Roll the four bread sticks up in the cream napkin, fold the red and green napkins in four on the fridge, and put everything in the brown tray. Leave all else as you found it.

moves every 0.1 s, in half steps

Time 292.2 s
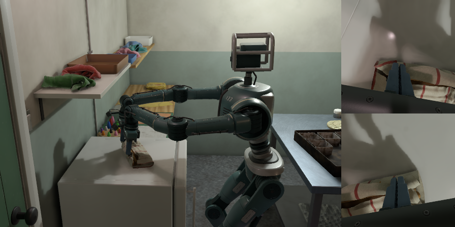C519 R435676665486599497473499596001e513619693 L448676624486599496472500596002e508624572

R500510500 L500506500
R502516501 L502512501
R502520501 L504516500
R503520502 L506518501
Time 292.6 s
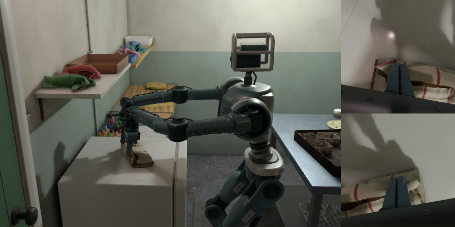C519 R435679665486599497473499596001e513621694 L449679624486599496472500596002e508625572

R505520503 L506518501
R507518504499500502500 L510518503499500502500
R511518504498500503500 L514516504500500504500
R516512505499500506500 L516512505500500504500
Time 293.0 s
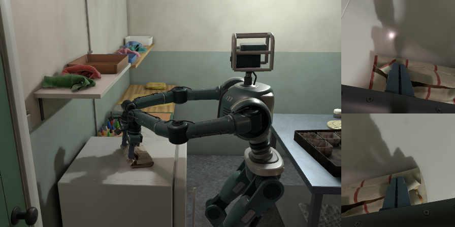C519 R437683666484599496473499596001e513623699 L451683625484599496472500596002e508627570

R519506504499500506500e503490550 L517506503498500503500
R519502504498500503500 L519502504498500503500
R519500507498500503500 L519500504500500504500
R519500507498500503500 L518502506500500504500
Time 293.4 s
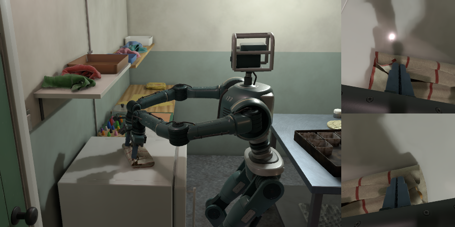C519 R441684667480598495473499596001e514621709 L455683626481598495472500596002e509628567

R520500505498500503500 L519500507498500503500
R520500505498500503500 L522500506498500503500e501490491
R522500506498500503500 L522500506498500503500e502490489
R519498507498500503500 L520500505498500503500e501500494
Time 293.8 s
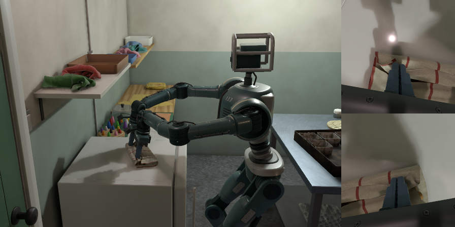C519 R446684668477597494473500596001e515621717 L459683627478597493472500596002e509627566

R516498505 L516498505
R510500503 L510498503
hold
hold
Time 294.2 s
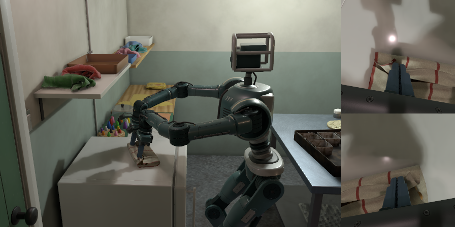C519 R447684669477597493473500596001e516620720 L461683628478597493472501596002e509627565

L500502500501500503500
hold
L500500500500500500500
R500500500501500503510 L500500500500500500510
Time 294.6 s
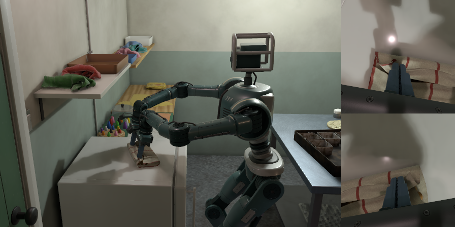C519 R447684668477597494473500596001e516620720 L461683628477597493472500596002e509627565

R502500501500500504506 L501498503498500503505
R502498504498500508506 L503500502499500506510
R503498506497500510500 L503498502497500510500
R505498507497500510504 L505500503497500510507
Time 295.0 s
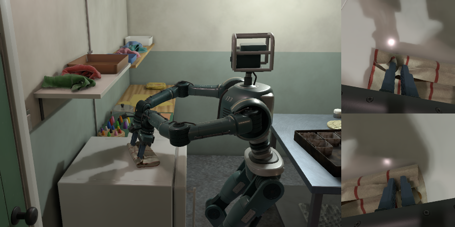C519 R448684669471595492473499596014e517620723 L462683628471595491472500596015e509627564

R508500507497500510500 L508500507497500510500
R510500506498500508503 L510500506498500508500
R512502507498500508500 L510500506498500508500
R513500505499500506500 L511500504499500506503
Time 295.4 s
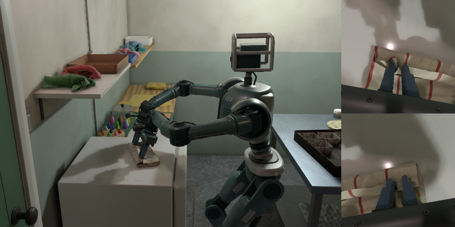C519 R450684671465593491473499596017e520620729 L464683629466593490472500596018e509627565

R515500506500500504500 L515500506500500504500
R518500506 L517500507
R521502508499500502500 L519500507499500502500
R521500508500500500503 L519500507
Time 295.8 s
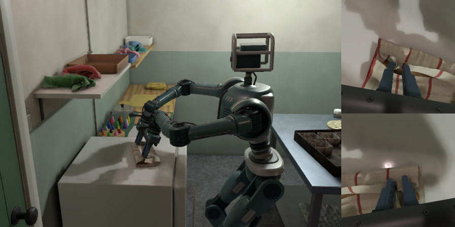C519 R454684672463592490473499596017e522620733 L468683631464593489472500596018e510627564

R519500507 L519500504
R515498502501500498507e504490509 L515498502501500498509
R511490502502500492500 L513490498502500492500
R509478501504500486504 L512478495504500486512
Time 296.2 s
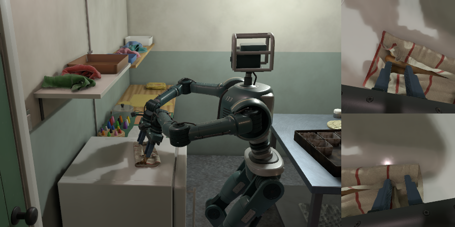C519 R457682673467594491473499596030e522618734 L471681631467594491472500596031e510627564

R510472499504498481500 L511470493506500482500
R511470497504500481500 L511470490506500482500e501484491
R510480499504500486500 L510478492504500486500e502484489
R507486500503500490500 L509486493503500488500
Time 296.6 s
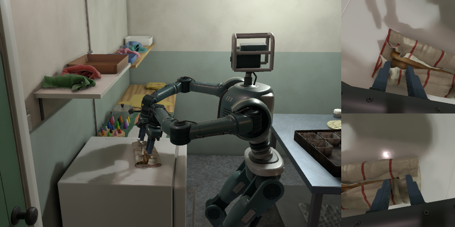C519 R460677673478597494472500596031e521615731 L473676629478597494472500596031e510624562

R503494499503500495500
L500498500
hold
hold
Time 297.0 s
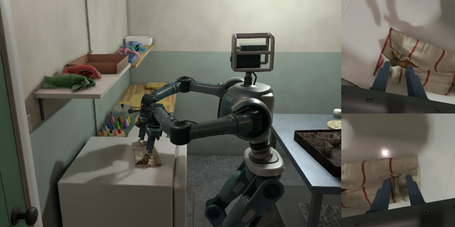C519 R460676672479598495472499596031e520615730 L473675629480598494472500596031e510624561

L500500500
hold
hold
hold
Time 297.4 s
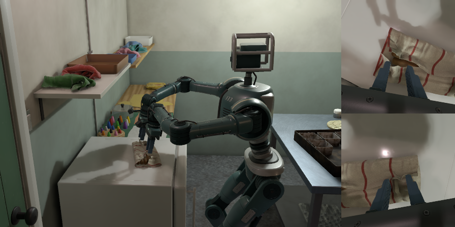C519 R460676672479598495472499596031e520615730 L473675629480598494472500596031e510624561

hold
hold
R508508498500500496500 L504510500501500498500
R515516497501500494497 L512520500501500494500
R518524497502500492500 L514528499502500492500
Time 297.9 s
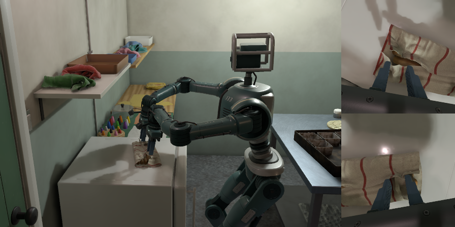C519 R462679672482598495472499596028e520615730 L475678629483598495472500596031e510625561

R516526496503500490500 L513530501503500490500
R511524497502500492500 L509528501502500492500
R505522499501500494500 L504524500501500494497
R502518501502500497500 L502520501500500496500
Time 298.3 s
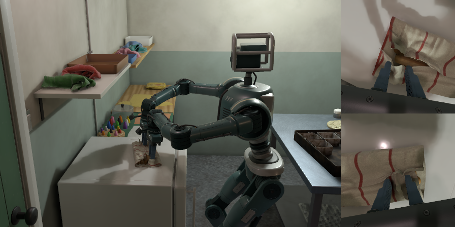C519 R464684671488599497473500596028e520618728 L477684629488599496472500596028e511629561

R500514500502500497497 L501516503502500497500
R500510500 L500512500
R500506500 L500506500501500498500
hold
